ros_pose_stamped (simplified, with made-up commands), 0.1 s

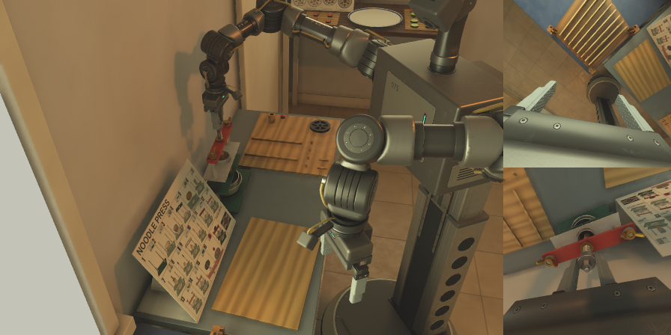R 546 -449 309, 2 -1 -100, 59 81 0, 31. L 518 391 471, 0 0 -100, 0 -100 0, 110. Base. Camera 831 888 1168, -22 -76 -61, -95 31 -4
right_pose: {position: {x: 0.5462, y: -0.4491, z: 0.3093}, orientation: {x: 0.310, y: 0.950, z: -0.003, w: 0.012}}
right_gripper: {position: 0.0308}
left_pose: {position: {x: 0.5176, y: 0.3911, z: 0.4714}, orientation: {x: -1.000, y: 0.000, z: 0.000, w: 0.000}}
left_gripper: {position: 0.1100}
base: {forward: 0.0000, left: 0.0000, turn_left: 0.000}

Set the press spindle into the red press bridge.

right_pose: {position: {x: 0.5451, y: -0.4491, z: 0.3093}, orientation: {x: 0.322, y: 0.947, z: -0.003, w: 0.012}}
right_gripper: {position: 0.0007}
left_pose: {position: {x: 0.5169, y: 0.3911, z: 0.4715}, orientation: {x: -1.000, y: 0.000, z: 0.000, w: 0.000}}
base: {forward: 0.0000, left: -0.0001, turn_left: 0.000}
